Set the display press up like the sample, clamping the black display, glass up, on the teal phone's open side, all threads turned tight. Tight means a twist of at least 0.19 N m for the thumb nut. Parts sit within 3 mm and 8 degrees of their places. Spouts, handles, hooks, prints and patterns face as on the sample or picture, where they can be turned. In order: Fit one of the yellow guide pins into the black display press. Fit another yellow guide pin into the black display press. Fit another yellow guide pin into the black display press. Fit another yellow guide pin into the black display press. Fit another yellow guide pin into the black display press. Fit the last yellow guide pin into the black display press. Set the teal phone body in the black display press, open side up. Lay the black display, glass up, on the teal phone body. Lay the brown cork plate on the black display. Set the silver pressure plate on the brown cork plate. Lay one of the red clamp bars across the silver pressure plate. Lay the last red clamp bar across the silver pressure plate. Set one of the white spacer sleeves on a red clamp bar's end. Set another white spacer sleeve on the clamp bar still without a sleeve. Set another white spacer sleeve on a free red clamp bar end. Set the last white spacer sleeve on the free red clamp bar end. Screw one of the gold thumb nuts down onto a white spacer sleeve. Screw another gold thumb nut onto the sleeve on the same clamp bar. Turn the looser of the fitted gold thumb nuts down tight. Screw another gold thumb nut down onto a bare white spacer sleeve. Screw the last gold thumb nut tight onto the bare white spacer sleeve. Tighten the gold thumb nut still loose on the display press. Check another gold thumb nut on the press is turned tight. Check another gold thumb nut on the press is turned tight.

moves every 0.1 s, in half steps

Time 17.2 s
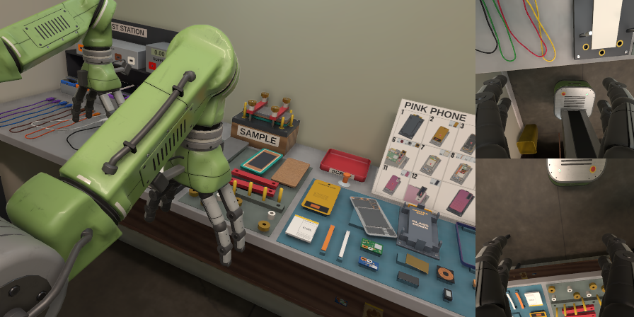C528 R494588355500600500416500554126t518426647i518574647m482574647r482426647e459554291 L430588442500600500584500446126t518574647i518426647m482426647r482574647e393541376

R500498498 L500498498
R500502498t500506500i500494500m500494500r500506500 L492498502500498500500
R500506498t500512500i500489500m500489500r500511500 L481498507500496500500
Rt500511500i500489500m500489500r500511500 L459500519500490500500
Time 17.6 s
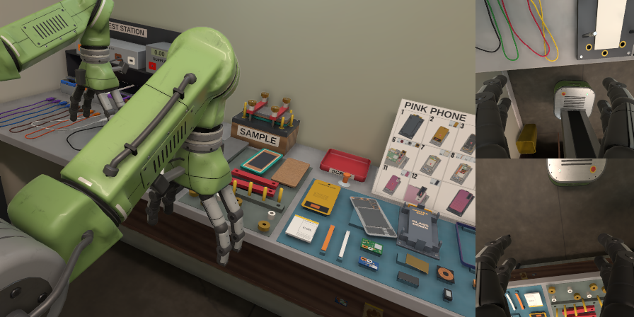C528 R494589355500600500416500554115t518435647i518565647m482565647r482435647e460554292 L427588444500600500585500448126t518574647i518426647m482426647r482574647e393541376

R498502499t500509499i500489499m500489499r500511499 L435500529500484500500
Rt500506500i500489500m500489500r500511500 L418498533500480500500
Rt500505500i500489500m500489500r500511500 L411498533500478500500
Rt500506500i500488500m500488500r500512500 L409498531500478500500
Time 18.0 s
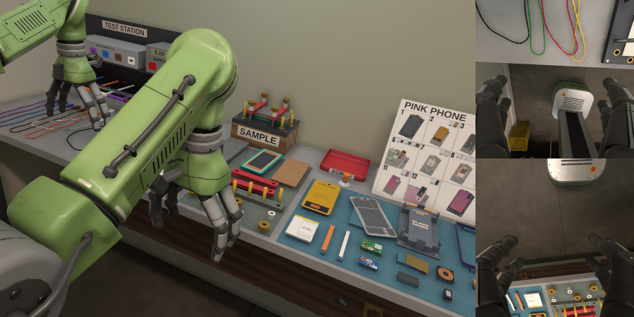C528 R494589355500600500416500554094t518443647i518553647m482553647r482447647e459555291 L410588451500600499592499461126t518574647i518426647m482426647r482574647e387541379

Rt500507500i500489500m500489500r500511500 L408498527502478501500
Rt500508500i500489500m500489500r500511500 L407498524502478501500
Rt500508500i500488500m500488500r500512500 L406500520500478502500
Rt500508500i500488500m500488500r500512500 L405498516500478500500
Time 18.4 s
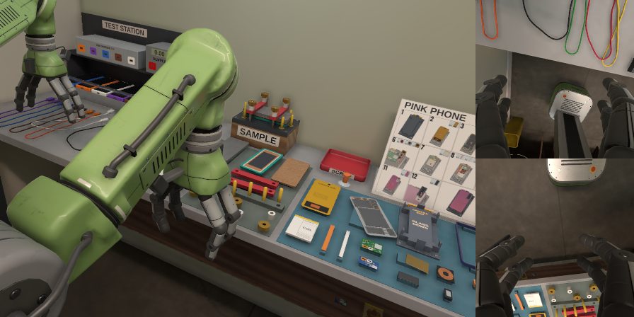C528 R494589355500600500416500554071t518453647i518539647m482539647r482461647e459555292 L391588456500600500597500476126t518574647i518426647m482426647r482574647e379541381

Rt500509500i500488500m500488500r500512500 L402498512500478500500
Rt500509500i500488500m500488500r500512500 L405498508500478502500
Rt500511500i500488500m500488500r500512500 L408498505500480502500
Rt500512500i500487500m500487500r500513500 L426498502500484502500
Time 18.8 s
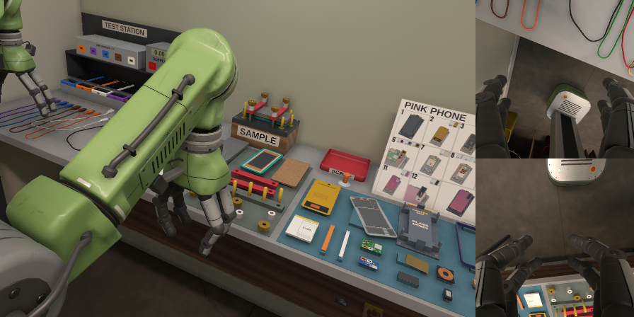C528 R494589355500600500416500554045t518464647i518525647m482525647r482475647e459555292 L371588458500600500600500491126t518574647i518426647m482426647r482574647e371541382

Rt500512500i500493500m500493500r500507500 L448498499500488500500
Rt500512500i500494500m500494500r500506500 L474498496
Rt500513500i500496500m500496500r500504500 L491498496
Rt500504499i500492498m500492498r500508498 L500498498500500502500
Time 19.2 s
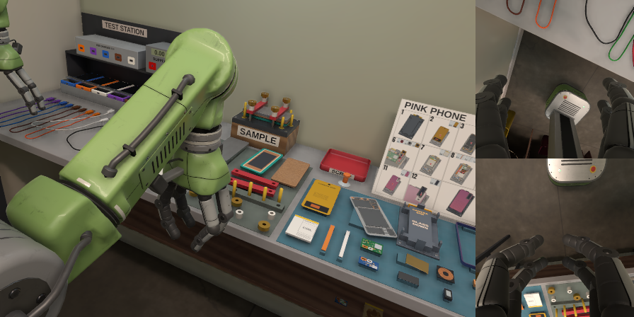C528 R494589355500600500416500554022t518480647i518518647m482518647r482482647e460555292 L366588458501600500600499495126t518574647i518426647m482426647r482574647e368541382

Rt500514494i500476490m500476490r500524490
Rt500502499i500498499m500498499r500502499
Rt500511497i500489495m500489495r500511495
R501498496t500497503i500513505m500510504r500490504 L501498496
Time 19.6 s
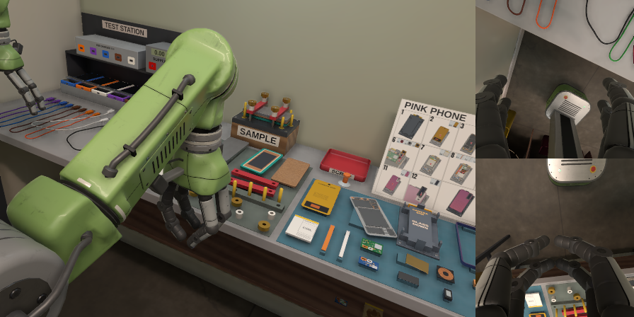C528 R494589355500600500416500554002t518488644i518506642m482507643r482493643e460555292 L366588458500600500600500495126t518574647i518426647m482426647r482574647e368541382

R500498494 L500496494
hold
hold
hold
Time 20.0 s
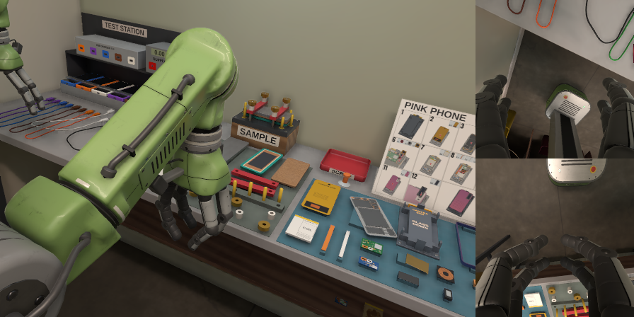C528 R494589355500600500416500554017t518484646i518516647m482516647r482484647e459554291 L366588457500600500600500495126t518574647i518426647m482426647r482574647e368541382

B501501500
B507504500
B517509500
B529515500
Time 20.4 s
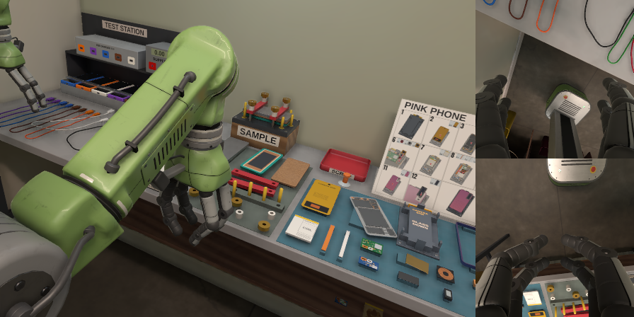C528 R494589358500600501416500554017t518484646i518517647m482516647r482484647e460554295 L366587461500600500600500495126t518574647i518426647m482426647r482574647e368541385

B539521500
B546526500
B551529500
B553529500
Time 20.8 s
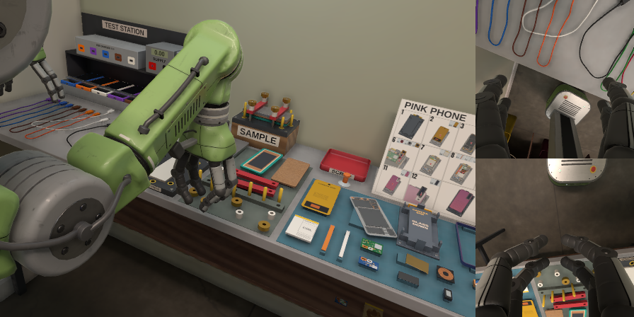C528 R496589382500600500416500554017t518484646i518517647m482516647r482484647e461554315 L368588485500600500600500495126t518574647i518426647m482426647r482574647e370541406

B551528500
B546525500
B539521500
B529516500
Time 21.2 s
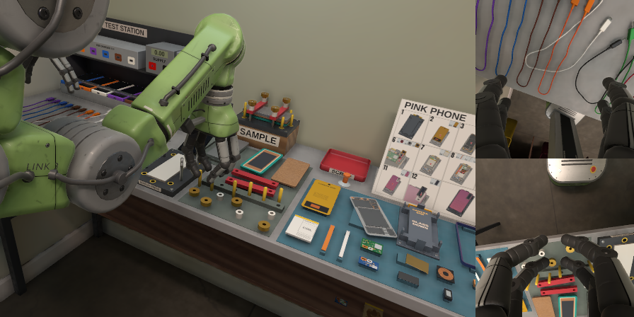C528 R497589404500600500416500554017t518484646i518517647m482516647r482484647e462554337 L369589507500600499600500495126t518574647i518426647m482426647r482574647e371541428

B519510500
hold
hold
hold
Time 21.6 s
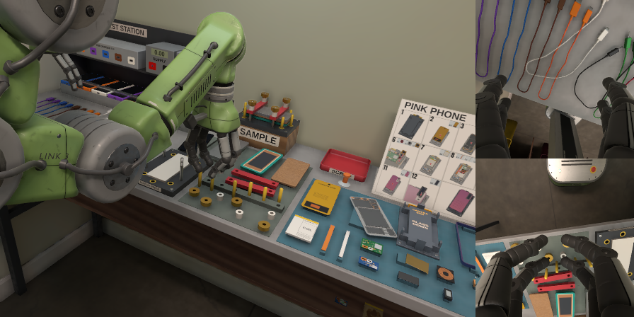C528 R497589406500600500416500554017t518484646i518517647m482516647r482484647e463554343 L370588509500600500600500495126t518574647i518426647m482426647r482574647e372541433

hold
hold
hold
hold
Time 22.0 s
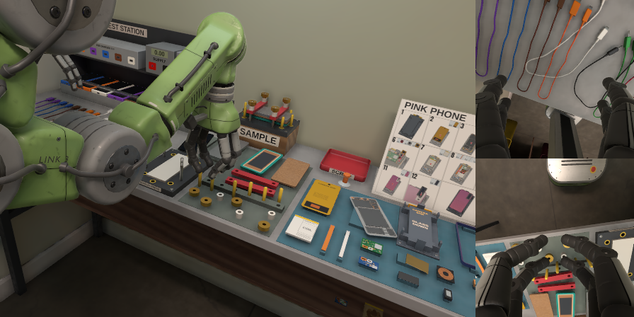C528 R497589407500600500416500554017t518484646i518517647m482516647r482484647e463554343 L370588510500600500600500495126t518574647i518426647m482426647r482574647e372541434

hold
hold
hold
R501498498500502500500
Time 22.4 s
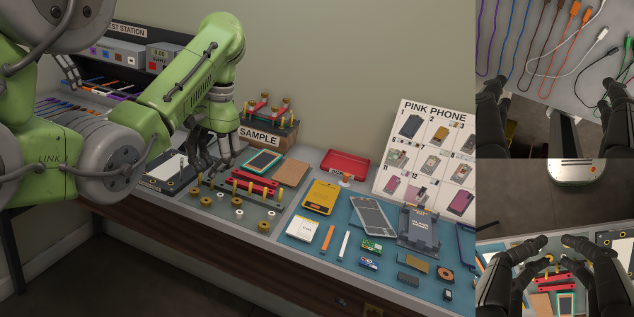C528 R497589406500600500416500554017t518484646i518517647m482516647r482484647e463554343 L370588509500600500600500495126t518574647i518426647m482426647r482574647e372541434

R502500510500510500500
R506500523500522500500
R511500545500544500500
R516502562500564500500
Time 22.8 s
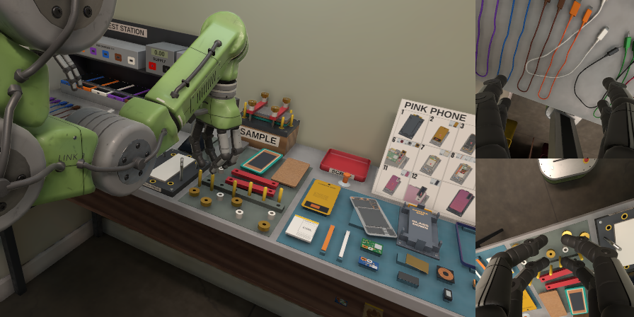C528 R499589413500600499430500572017t518484646i518517647m482516647r482484647e465555348 L370588509500600500600500495126t518574647i518426647m482426647r482574647e372541434

R517514574500578500500
R516530579502584500500e527516565
R513554577502584500500
R509570570502576500500e517534551 Le500498502
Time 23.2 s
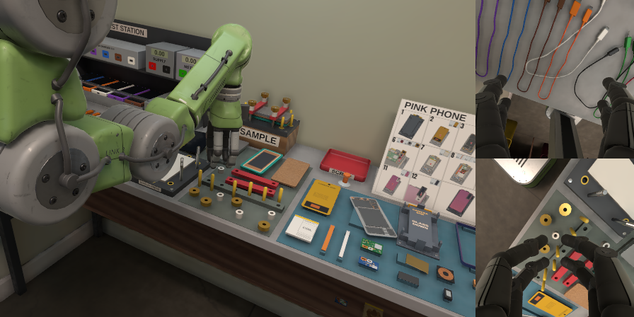C528 R502598430500600498482502598017t518484646i518517647m482516647r482484647e471558362 L370588509500600500600500495126t518574647i518426647m482426647r482574647e372541434

R507560552504556499500
R503542530504536499500
R501518512504518499500
hold
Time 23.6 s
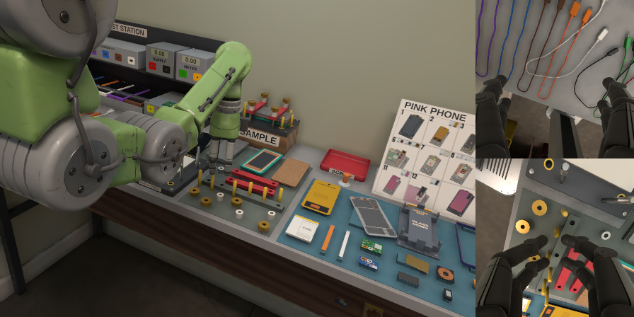C528 R503605436500600499505501600017t518484646i518517647m482516647r482484647e473562368 L370588509500600500600500495126t518574647i518426647m482426647r482574647e372541434

hold
R501500496
hold
hold
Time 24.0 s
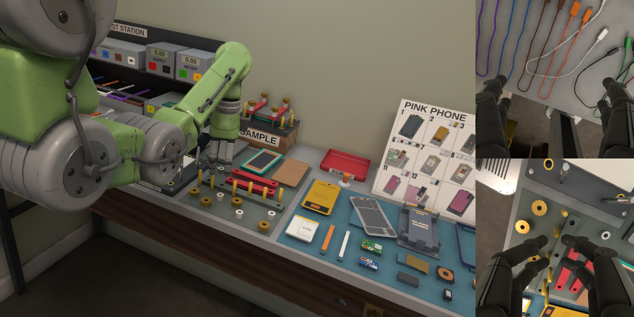C528 R503606436500600500505500600017t518484646i518517647m482516647r482484647e473563368 L370588509500600500600500495126t518574647i518426647m482426647r482574647e372541434

R501500498
R501500498
hold
hold
R502504501
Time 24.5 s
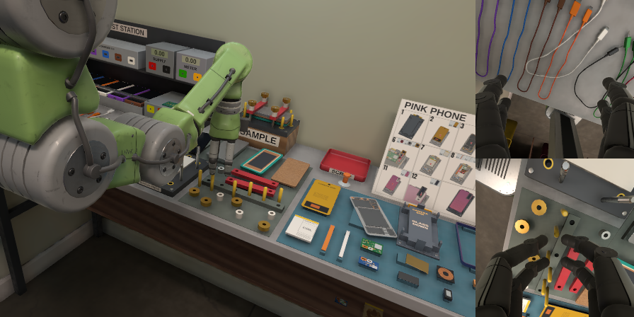C528 R503606436500600500505500600017t518484646i518517647m482516647r482484647e473563368 L370588509500600500600500495126t518574647i518426647m482426647r482574647e372541434

R503508505
hold
hold
hold
hold
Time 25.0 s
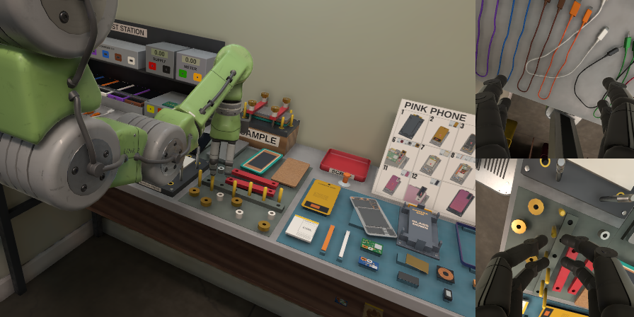C528 R503607437500600500505500600017t518484646i518517647m482516647r482484647e473563368 L370588509500600500600500495126t518574647i518426647m482426647r482574647e372541434

hold
R500506498
R500514498
R500522498
R500522498
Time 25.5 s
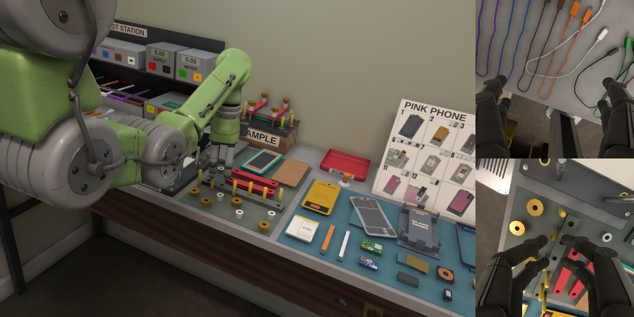C528 R503610437500600500505500600017t518484646i518517647m482516647r482484647e473565368 L370588509500600500600500495126t518574647i518426647m482426647r482574647e372541434

R500518498
R501510498
hold
hold
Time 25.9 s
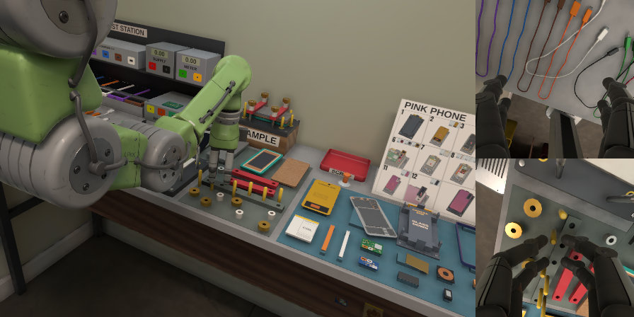C528 R503612437500600500505500600017t518484646i518517647m482516647r482484647e473566368 L370588509500600500600500495126t518574647i518426647m482426647r482574647e372541434

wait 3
R499498496
hold
hold
R500498498
hold
Rt500502500i500497500m500497500r500503500
R501500496t500505500i500495500m500495500r500505500
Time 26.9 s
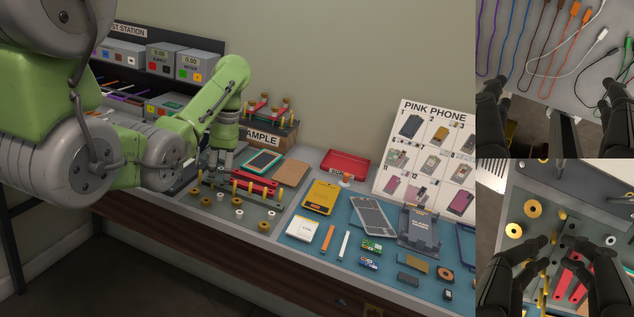C528 R503612437500600500505500600015t518485646i518516647m482515647r482485647e473566368 L370588509500600500600500495126t518574647i518426647m482426647r482574647e372541434

R501502496i500495500m500495500r500505500
Rt500505500i500495500m500494500r500506500
Rt500505500i500495500m500494500r500506500
Ri500494500m500494500r500506500
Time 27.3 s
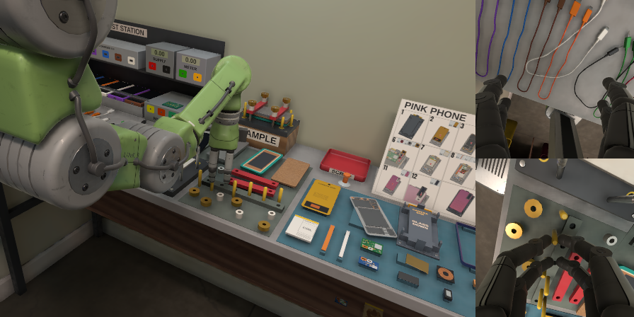C528 R503613437500600500505500600006t518490647i518512647m482508647r482492647e473566368 L370588509500600500600500495126t518574647i518426647m482426647r482574647e372541434

R500496498t500501499i500498499m500497499r500503499
R500484498t500504498i500493496m500495497r500505497
R500464498500498500500t500507496i500488494m500491495r500509495
R498436507500490500500t500510496i500485494m500488494r500512494
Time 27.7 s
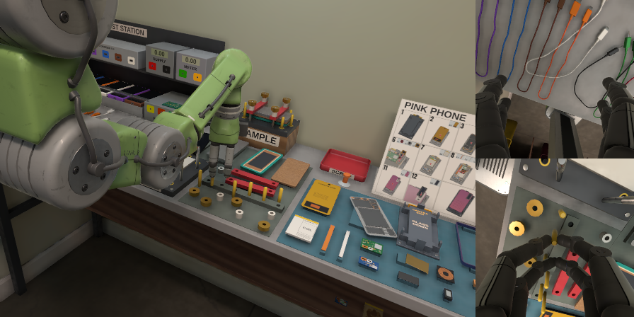C528 R503608437500600500503500600004t518490646i518510646m482506646r482494646e473565368 L370588509500600500600500495126t518574647i518426647m482426647r482574647e372541434

R491416521500480500500i500487495
R483412546500462500500i500487494
R475426566500446500500
R468450584500432500500
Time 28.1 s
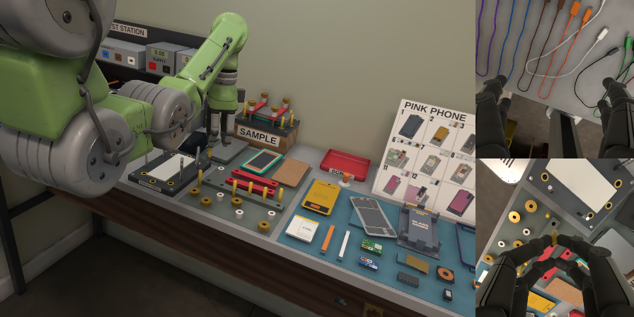C528 R499591449500600500473500596004t518490646i518510646m482506646r482494646e474552377 L370588509500600500600500495126t518574647i518426647m482426647r482574647e372541434

R463476590500424500500
R462492586502426500500e492452568
R465502575502436500500e491460556
R474518554502454500500
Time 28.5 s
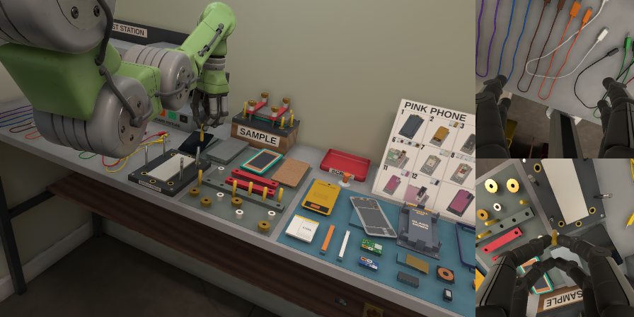C528 R491590466500600499430501572004t518490646i518510646m482506646r482494646e472542391 L370588510500600500600500495126t518574647i518426647m482426647r482574647e372540434

R483540531502470501500
R495562512504486501500
R500576500
R501566496502500500500
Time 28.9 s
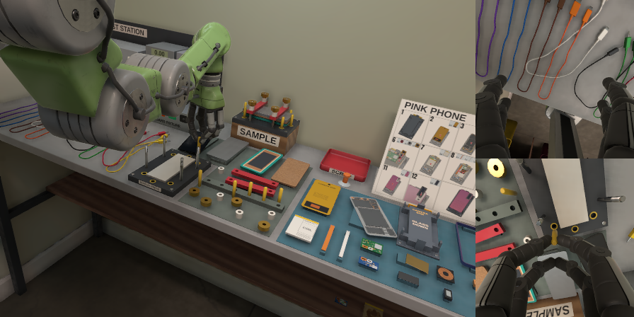C528 R489603469500600500424500565004t518490646i518510646m482506646r482494646e471546394 L370588509500600500600500495126t518574647i518426647m482426647r482574647e372541433

R501542498
R500520498
hold
hold
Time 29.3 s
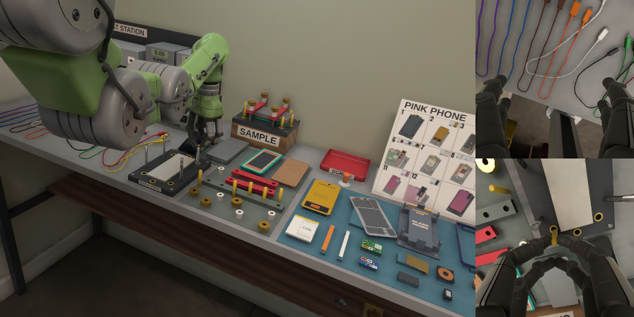C528 R489607469500600500424500565004t518490646i518510646m482506646r482494646e471548394 L370588509500600500600500495126t518574647i518426647m482426647r482574647e372541433

R501498496
hold
hold
R500504494
R500508494
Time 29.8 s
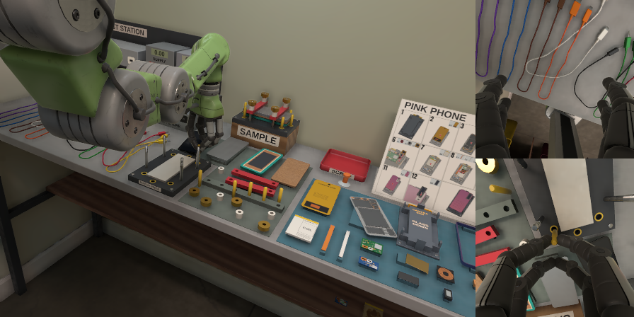C528 R490608469500600500424500565004t518490646i518510646m482506646r482494646e471549394 L370588509500600500600500495126t518574647i518426647m482426647r482574647e372541434

R500510494
R501508496
R501508496
R501504498
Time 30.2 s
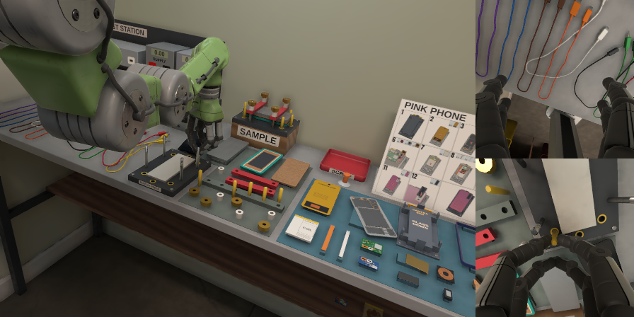C528 R490610469500600500424500565004t518490646i518510646m482506646r482494646e471550393 L370588509500600500600500495126t518574647i518426647m482426647r482574647e372541434

R500504498
hold
R499502496
hold
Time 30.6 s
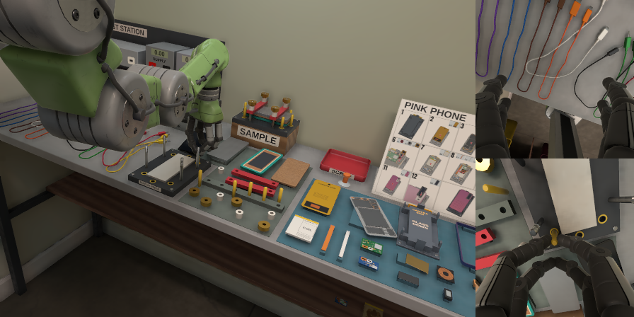C528 R489611469500600500424500565004t518490646i518510646m482506646r482494646e471550393 L370588509500600500600500495126t518574647i518426647m482426647r482574647e372541434

hold
hold
R501498496t500505498i500494498m500494498r500506498
R501496496t500500499i500499500m500499500r500501500
Rt500499500i500501500m500501500r500499500
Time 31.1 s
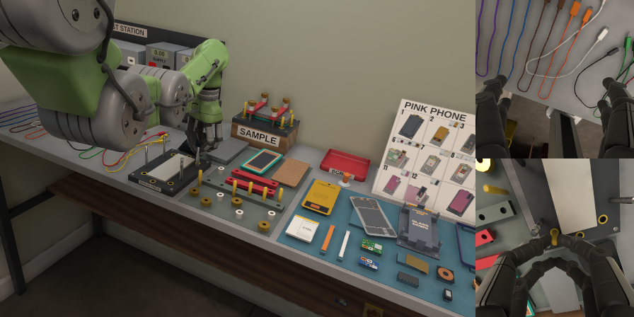C528 R489611469500600500424500565005t518490647i518511647m482506646r482494646e471550393 L370588509500600500600500495126t518574647i518426647m482426647r482574647e372541434

R501494498t500498500i500501500m500502500r500498500
R500486498t500498500i500502499m500502499r500498499
R500478500t500497500i500503500m500503500r500497500
R500474498t500497500i500503500m500503500r500497500
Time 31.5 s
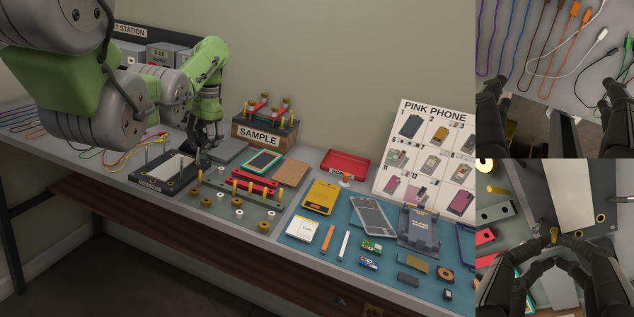C528 R489608469500600500424500565010t518487647i518513646m482509646r482491646e471549393 L370588509500600500600500495126t518574647i518426647m482426647r482574647e372541434

R501476498t500498500i500502500m500505500r500495500
R501486496m500505501r500495501
hold
hold
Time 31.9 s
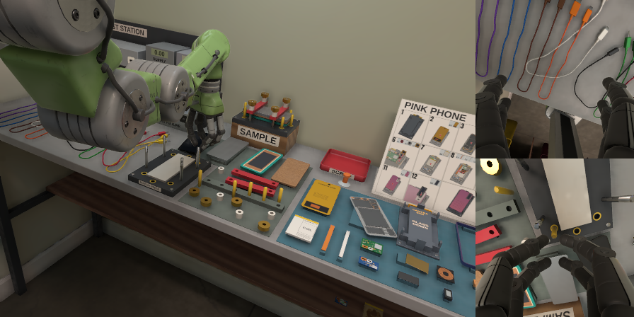C528 R490605469500600500424500565014t518485647i518515646m482514647r482486647e471548394 L370588509500600500600500495126t518574647i518426647m482426647r482574647e372541434

hold
Rt500505500i500495500m500495500r500505500
R499500496
Rt500505500m500495500r500505500
R499502496t500505500i500495500m500495500r500505500
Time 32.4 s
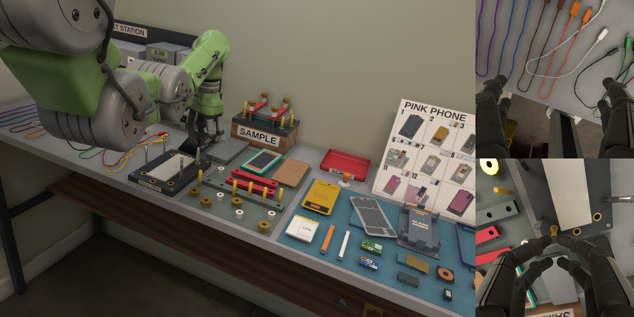C528 R489606469500600500424500565005t518490647i518510647m482510647r482490647e471548394 L370588509500600500600500495126t518574647i518426647m482426647r482574647e372541434

R501504496t500505500i500495500m500495500r500505500
R501506496t500505500i500495500m500495500r500505500
R501510496t500502499i500496498m500496498r500504498
R501514496t500509496i500488494m500487494r500513494
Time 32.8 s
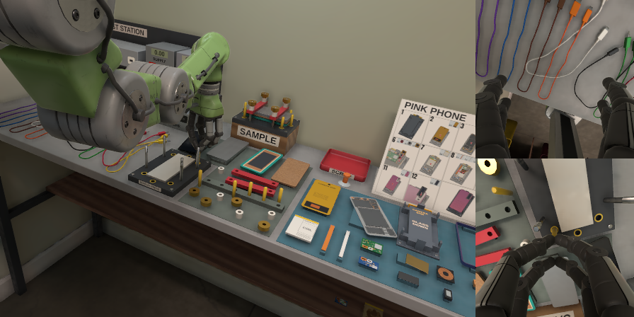C528 R489607469500600500424500565000t518494647i518507647m482507647r482493647e471549393 L370588509500600500600500495126t518574647i518426647m482426647r482574647e372541434

R501516496t500507497i500490496m500489495r500511495
R501516496
R501510496
R500510494
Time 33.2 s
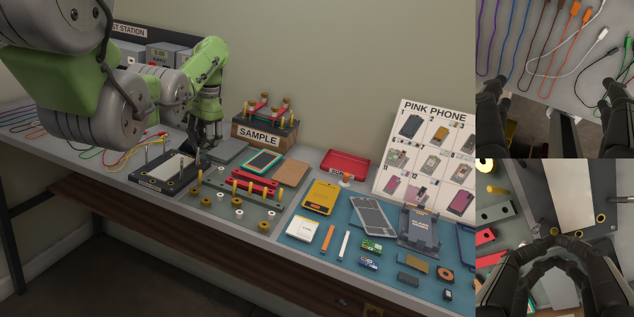C528 R489609469500600500424500565000t518495646i518506646m482506647r482494647e471550393 L370588509500600500600500495126t518574647i518426647m482426647r482574647e372541434

hold
hold
R501502496t500504498i500493497m500492497r500508497
R501492498t500498499i500500498m500500498r500500498
R501478498500500500500t500491500i500507500m500508500r500492500
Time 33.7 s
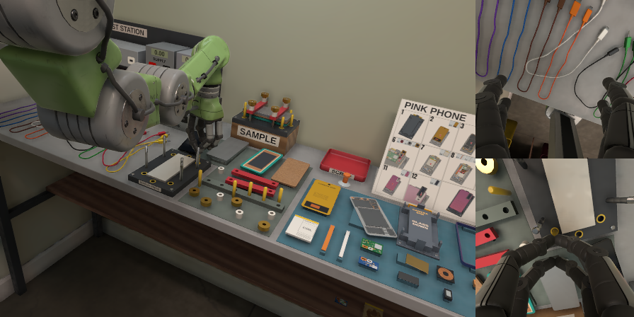C528 R490609469500600500424500565000t518494646i518507646m482506647r482494647e471549393 L370588509500600500600500495126t518574647i518426647m482426647r482574647e372541434

R501462496t500490500i500510500m500510500r500490500
R501446487500502500500
R502438477500504500500
R508454451500512500500
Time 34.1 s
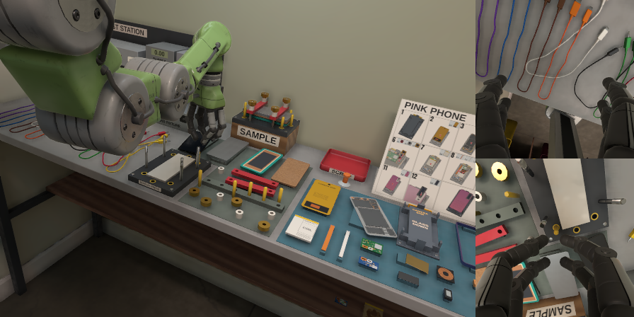C528 R490599467500600500425500566016t518484646i518516646m482515647r482485647e471547392 L370588510500600500600500495126t518574647i518426647m482426647r482574647e372541433

R514486424500518500500m500501500r500499500
R516524407500522500500
R515546405498522500500
R513550422498518500500
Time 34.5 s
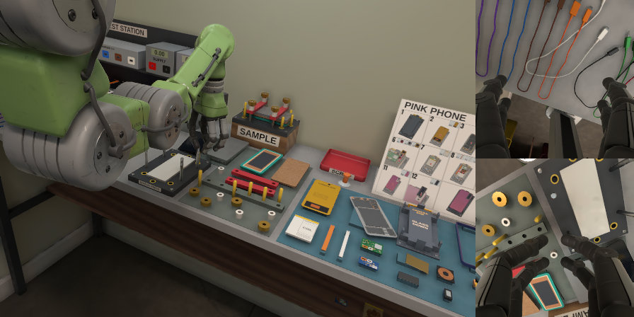C528 R493601450500600501435500576017t518484646i518516646m482516647r482484647e471556377 L370588509500600500600500495126t518574647i518426647m482426647r482574647e372541434

R508538449498512500500
R504522474498506500500
hold
hold
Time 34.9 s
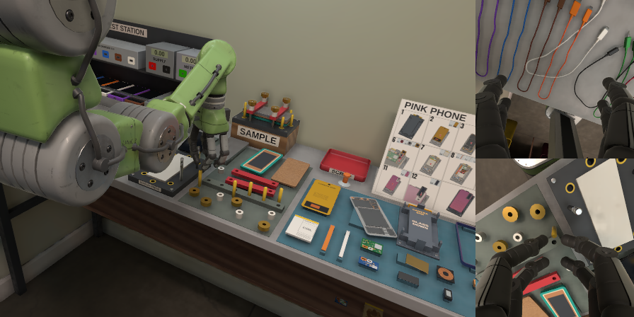C528 R494607444500600500439500579017t518484646i518516646m482516647r482484647e470560372 L370588509500600500600500495126t518574647i518426647m482426647r482574647e372541434

hold
R501510498
R501520498
R501524498
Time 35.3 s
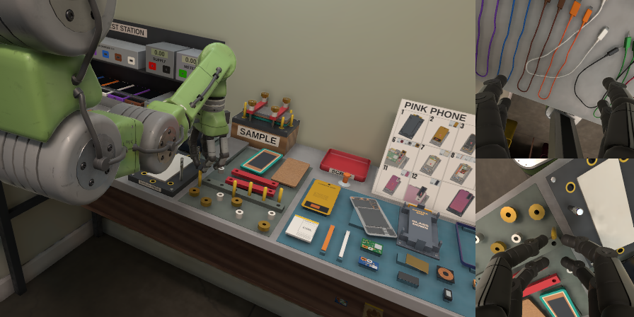C528 R494609444500600500439500579017t518484646i518516646m482516647r482484647e470561372 L370588509500600500600500495126t518574647i518426647m482426647r482574647e372541434

R501522498
R500516498
R499508496
hold
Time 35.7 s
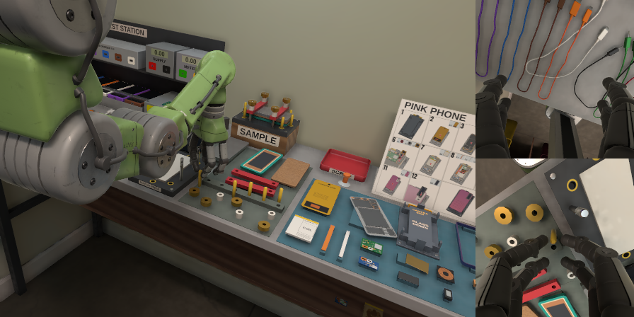C528 R494612444500600500439500579017t518484646i518516646m482516647r482484647e470563372 L370588510500600500600500495126t518574647i518426647m482426647r482574647e372541434

R501500496
hold
hold
R501500498t500502500i500498500m500497500r500503500
Rt500504500i500496500m500495500r500505500
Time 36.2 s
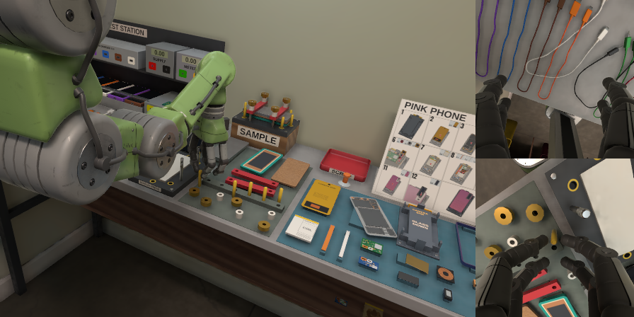C528 R494613444500600500439500579015t518485646i518516646m482515647r482485647e470563371 L370588509500600500600500495126t518574647i518426647m482426647r482574647e372541434

R501500498t500504500m500495500r500505500
Rt500504500i500496500m500495500r500505500
Rt500504501i500496501m500494500r500506500
R501496498t500504501i500496501
